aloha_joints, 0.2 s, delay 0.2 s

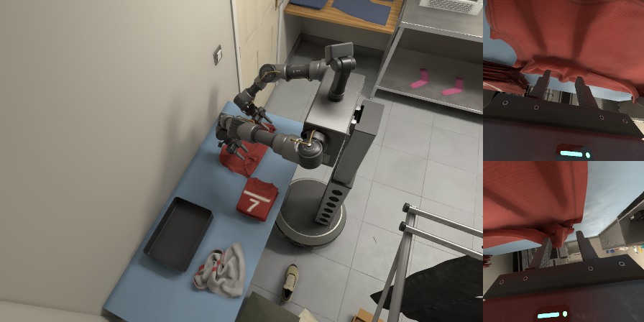R joints 78 -1 -138 54 -73 57 -42, 407 -156 48, -75 0 -66, 0 -100 0, 48. L joints 80 -8 -141 46 -69 57 -38, 462 109 54, -62 -1 -78, 0 -100 0, 48. Torso joints 846. Base. Camera -3 959 1573, 26 -45 -85, -91 -41 -6
[1.396, -0.140, -2.453, 0.808, -1.199, 1.001, -0.656, 0.43, 1.359, -0.024, -2.417, 0.949, -1.279, 0.996, -0.730, 0.44, 0.846, 0.000, 0.000, 0.000]

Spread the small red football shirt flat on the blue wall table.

[1.412, -0.097, -2.369, 0.868, -1.204, 0.889, -0.628, 0.43, 1.374, 0.015, -2.351, 1.004, -1.273, 0.903, -0.688, 0.44, 0.846, 0.000, 0.000, 0.000]
